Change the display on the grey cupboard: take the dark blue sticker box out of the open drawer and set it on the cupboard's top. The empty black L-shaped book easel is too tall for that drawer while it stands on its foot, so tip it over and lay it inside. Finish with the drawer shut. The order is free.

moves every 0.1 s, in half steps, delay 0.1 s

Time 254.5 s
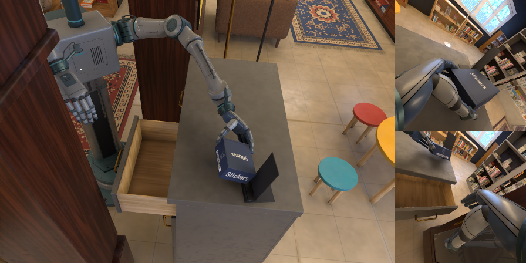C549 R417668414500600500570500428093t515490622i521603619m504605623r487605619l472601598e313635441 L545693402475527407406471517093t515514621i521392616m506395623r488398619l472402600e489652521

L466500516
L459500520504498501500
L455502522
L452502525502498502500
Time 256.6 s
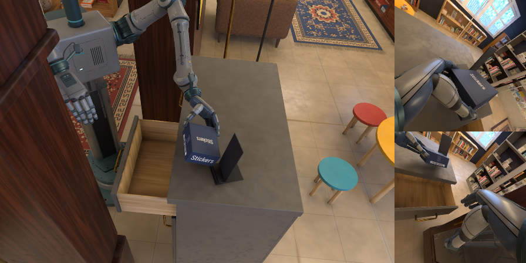C549 R417668414500600500570500428093t515490622i521603619m504605623r487605619l472601598e313635441 L515690417481528406405471511093t515514621i522392616m504395623r488398619l472402600e482630537

L480478548498494498500
L508492554503490493500
L542500551506486489500
L571508544508482486500
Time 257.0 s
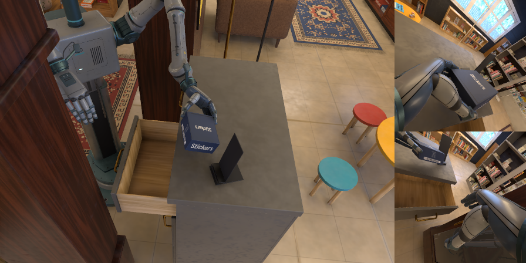C549 R416668414500600500570500428093t515490622i521603619m504605623r487605619l472601598e313635441 L515686427488529405403474505093t515514621i522392616m504395623r488398619l472402600e478624544

L589512543509478484500
L595514542511478484500
L595512540511478484500
L595514542509476484500
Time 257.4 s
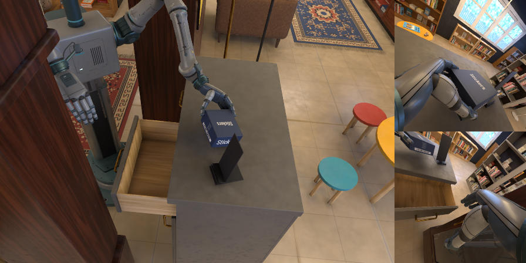C549 R417668414500600500570500428093t515490622i521603619m504605623r487605619l472601598e313635441 L534689437506537407402486488093t515514621i522392616m504395623r488398619l472402600e476623543

L593514540509476484500
L591514541509478484500
L579510535507480484500
L562508528506484489500
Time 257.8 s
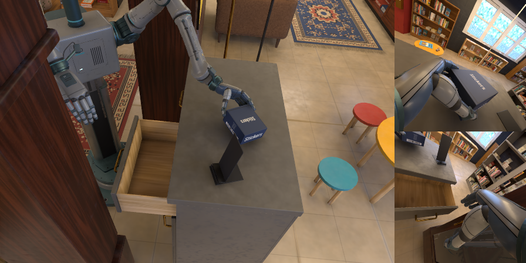C549 R417668414500600500570500428093t515490622i521603619m504605623r487605619l472601598e313635441 L555693445525542413404499471093t515514621i522392616m504395623r488398619l472402600e477625537

L537504516505490493500
L518500507501494496500
hold
L498498500
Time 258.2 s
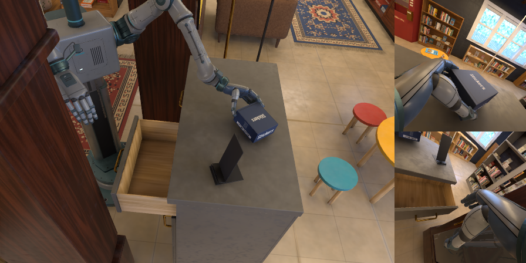C549 R417668414500600500570500428093t515490622i521603619m504605623r487605619l472601598e313635441 L563694449533543416406504465093t515514621i522392616m504395623r488398619l472402600e478627533

hold
hold
hold
L498508502495500497500t496465501i498521504m501527500r502511502
L498520502493500493500
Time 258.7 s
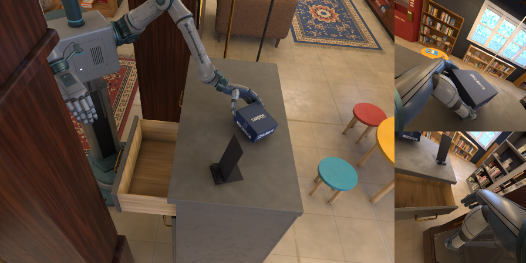C549 R417668414500600500570500428093t515490622i521603619m504605623r487605619l472601598e313635441 L562694449533542416406504465093t515514621i522392616m504395623r488398619l472402600e478627533

L498528502491500494500
L498526502491500496500
L498520502493500497500
L498512500
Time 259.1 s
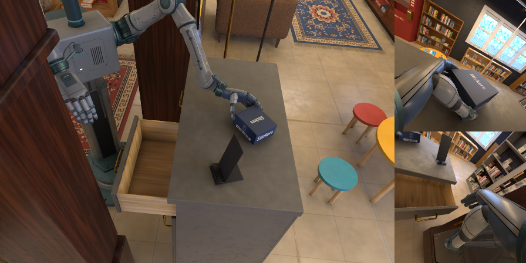C549 R417668414500600500570500428093t515490622i521603619m504605623r487605619l472601598e313635441 L562699449535536414407506465093t515515621i521393616m504396623r488398619l472402600e482631534

hold
L500508500
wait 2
Lt498482503i499510503m500514502r500506501
Lt501500500i499500500m499500500r499500500
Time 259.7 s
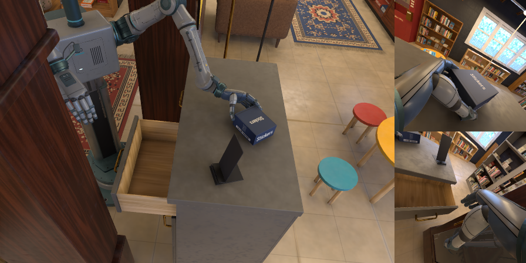C549 R416668414500600500570500428093t515490622i521603619m504605623r487605619l472601598e313635441 L562700449536535413407507465093t515515621i522392616m505395623r489397619l472402600e483632533

Lt500502499i500498499m500498499r500498500l500498499
Lt500504497i500496497m500496497r500496500l500497498
Lt500506496i499490493m500488492r500486493l500486490
Lt500514490i499481484m500480484r500477485l498479482
Lt499515485i499485488m499485488r500481486
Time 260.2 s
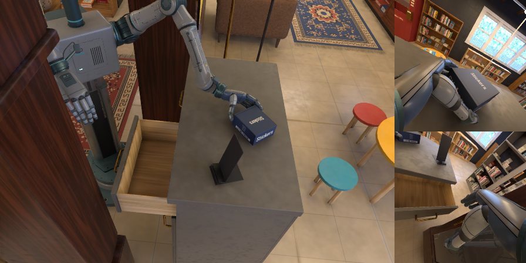C549 R417668414500600500570500428093t515490622i521603619m504605623r487605619l472601598e313635441 L562701449535535413407506465093t515521618i522385611m505386618r488388616l472393595e483633533

Lt498509491i500494495m499490492r500492493
Lt500501497r499497497
Lt501500500
Li500500501
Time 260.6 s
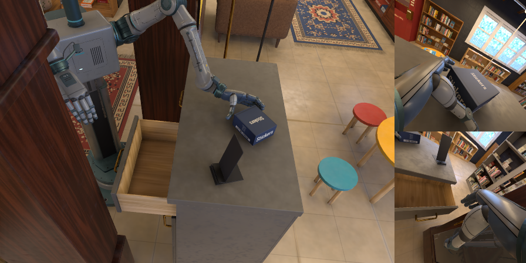C549 R417668414500600500570500428093t515490622i521603619m504605623r487605619l472601598e313635441 L562701449535535413407506465093t514533608i521375603m504373608r488374605l469380582e483633534

hold
hold
L496486511t501495506i500512509m500512510r500512510l502510511
L490470522498502500500t501489508i500514510
L480450534496502499500t500488507i500514509m500513509r500513510l502511510
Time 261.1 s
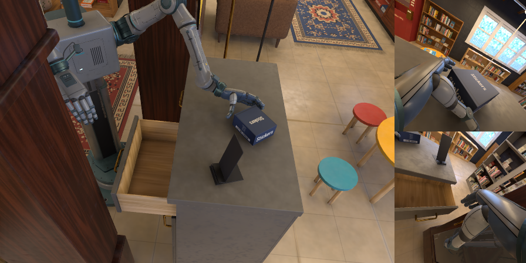C549 R417668414500600500570500428093t515490622i521603619m504605623r487605619l472601598e313635441 L562698450535535413407506465093t515531611i521379608m504378612r488377609l470384586e483632535

L468436534494500499500t500488506i500512508m500514508r500515508l501512509
L449432511494496499500t500491504i500510506m500514506r500515506l500510507
L434436483494494501500i500510505m500512504r500514504l500510507
L424442463496492501500t500496501i500512504m500512501r500510501l500508505
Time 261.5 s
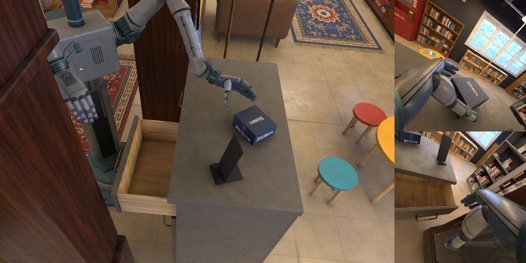C549 R417668415500600500570500428093t515490622i521603619m504605623r487605619l472601598e313635441 L553685455536531412407504463093t515516619i521395618m504395622r488395619l472398598e476623543

L422444453496492501500t500494503i500510503m500513500r500512500l500506503
L427454446494494499500t500492502m500512500r500512500l500507503
L443472441490498500500t500489502m500512500r500512500l500508503
L465500429486506499500t500490500i500507501m500512500r500512500l500501500
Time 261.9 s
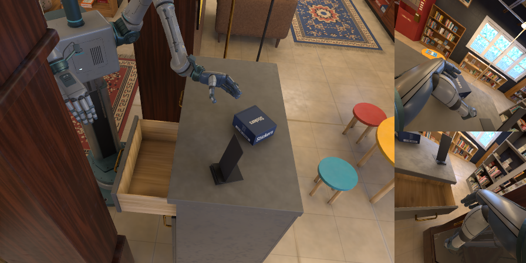C549 R416668414500600500570500428093t515490622i521603619m504605623r487605619l472601598e313635441 L537674445540527413409502459086t515509622i521406622m504409623r488410619l472406602e463614537

L483520416483512495500t500488500i500513501m500512500r500510500
L494536410481514493500t500489500m500505500r500505500l500496499
L496538409481514493500t500489500i500509501m500504500r500504500l500497499
L494538412481516495500t500489500i500506500r500502500
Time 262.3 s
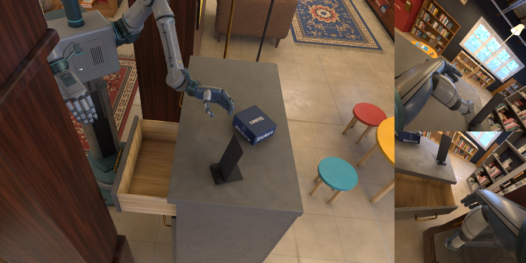C549 R417668414500600500570500428093t515490622i521603619m504605623r487605619l472601598e313635441 L533678427534514407406500466061t515495622i521417623m504421623r488420620l472406602e466621526

L493534418481516495500t500490500l500505502
L495528436483512495500t500498500m500501500l501515505
L497520458489508496500t501486498i499510499m500505499l501515505
L498510478t499499500i500500501m500500501l500504501
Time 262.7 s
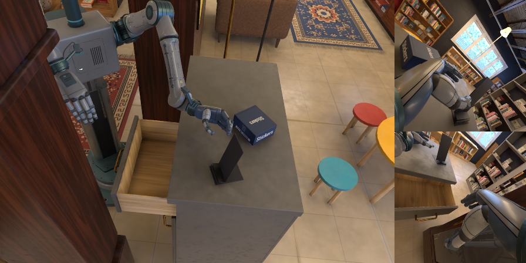C549 R417668414500600500570500428093t515490622i521603619m504605623r487605619l472601598e313635441 L532684411525501403403500475048t515486622i521422623m504423623r488422620l472413605e471633513

L499502494498502500500t499498500i500499500m500499500l500503501
Lt499500500i500499500m500499500l500502500
Lt500501500i500498500m500499500l500504501
L502500498t500497500i500505500m500505500r500505500l500505501
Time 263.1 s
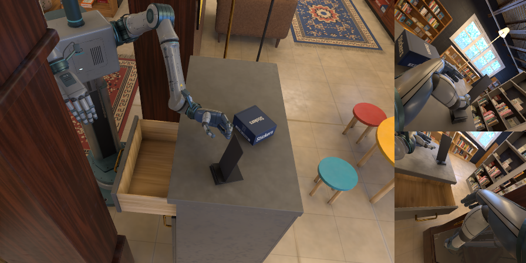C549 R417668414500600500570500428093t515490622i521603619m504605623r487605619l472601598e313635441 L532685409524500403403500476042t515481622i521425623m504423623r488422620l473419606e472636511

L503500491t500496500l500508501
L505500481i500507500m500505500r500505500l500504501
L507502468500498500500t500496500m500505500r500505500l500505500
L511502457t500497500m500503500l500503500
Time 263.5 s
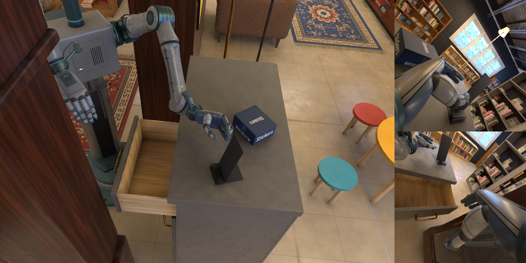C549 R417668414500600500570500428093t515490622i521603619m504605623r487605619l472601598e313635441 L533685407524500403403500476034t515478622i521430623m504428623r488427620l473425608e472637510

L514504451t500497500
L513502449500498500500t500495499i500503499m500502499
L510500455t500498500i500500499m500501500
L509500462i500499500
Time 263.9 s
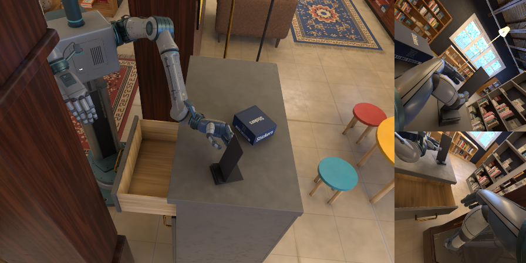C549 R417668414500600500570500428093t515490622i521603619m504605623r487605619l472601598e313635441 L535685396525500403403500475027t515474621i521433623m504431623r488430620l473428608e472645504

L507500472
L505500483m500499500
L503500493
hold
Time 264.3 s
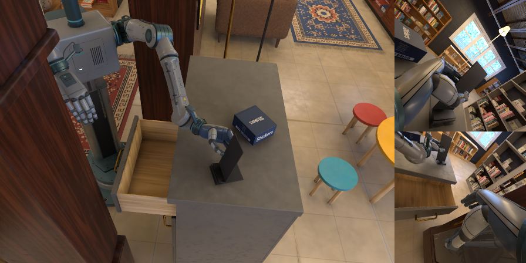C549 R417668414500600500570500428093t515490622i521603619m504605623r487605619l472601598e313635441 L537685391526500403403500474028t515474622i521431623m504431623r488430620l473428608e471650500

hold
Lt500496500i500505500m500505500r500505500l500507500
hold
Lt500496500i500506500r500506500
Lt500496500i500506499m500505500r500506500l500504500
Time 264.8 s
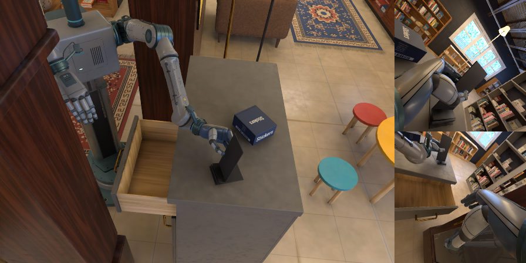C549 R417668414500600500570500428093t515490622i521603619m504605623r487605619l472601598e313635441 L537685391526500403403500474021t515471622i521435623m504435623r488434620l473434608e471651500

Li500506499m500505500r500505500l500504500
Lt500496500m500505500r500506500l500504500
Lt500496500i500498500m500505500r500506500l500504500
Lt500496500m500505500r500506500l500504500
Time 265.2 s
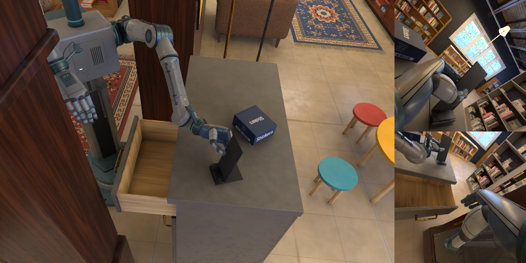C549 R417668414500600500570500428093t515490622i521603619m504605623r487605619l472601598e313635441 L537685391526500403403500474012t515467622i521440622m504440623r488441620l473439608e471651500

Lt500496500m500505500r500506500l500504500
Lt500496500m500505500l500504500
Lt499496500m500501500l500505499
Lt499496500m500499500
